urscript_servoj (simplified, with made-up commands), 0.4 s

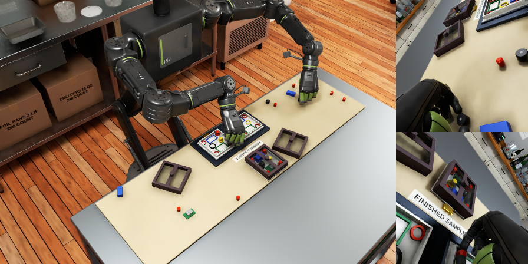R joints 88 14 -102 105 -131 99 -84, 470 -36 37, -1 -25 -97, 99 -14 3, 2, tips 17 34 107, 18 57 108, 6 44 68, -10 42 60, -22 41 54. L joints 66 76 -77 92 109 -51 -45, 472 377 15, 0 0 -100, -65 76 0, 10, tips 17 -29 107, 17 -65 108, 6 -43 74, -10 -40 66, -22 -39 59. Torso joints 440. Base. Camera 1146 -780 1122, -53 45 -72, 65 76 0
right: servoj([1.5420, 0.2417, -1.7750, 1.8344, -2.2850, 1.7263, -1.4609])
right: rq_move(250)
right: set_thumb([0.017, 0.034, 0.107])
right: set_index([0.018, 0.057, 0.108])
right: set_middle([0.006, 0.044, 0.068])
right: set_ring([-0.010, 0.042, 0.060])
right: set_little([-0.022, 0.041, 0.054])
left: servoj([1.1553, 1.3248, -1.3389, 1.6013, 1.9049, -0.8915, -0.7794])
left: rq_move(229)
left: set_thumb([0.017, -0.029, 0.107])
left: set_index([0.017, -0.065, 0.108])
left: set_middle([0.006, -0.043, 0.074])
left: set_ring([-0.010, -0.040, 0.066])
left: set_little([-0.022, -0.039, 0.059])
set_torso([0.440])
set_base([0.000, 0.000, 0.0000])

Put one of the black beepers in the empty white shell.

right: servoj([1.4969, 0.3900, -1.7338, 1.9564, -2.3805, 1.5690, -1.3587])
right: rq_move(255)
right: set_thumb([0.018, 0.036, 0.105])
right: set_index([0.019, 0.053, 0.106])
right: set_middle([0.006, 0.044, 0.067])
right: set_ring([-0.010, 0.042, 0.059])
right: set_little([-0.021, 0.040, 0.054])
left: servoj([1.1550, 1.3226, -1.3382, 1.5946, 1.9078, -0.8931, -0.7849])
left: rq_move(248)
left: set_thumb([0.017, -0.034, 0.107])
left: set_index([0.019, -0.057, 0.108])
left: set_middle([0.006, -0.044, 0.074])
left: set_little([-0.021, -0.039, 0.059])
set_base([0.000, 0.000, 0.0001])
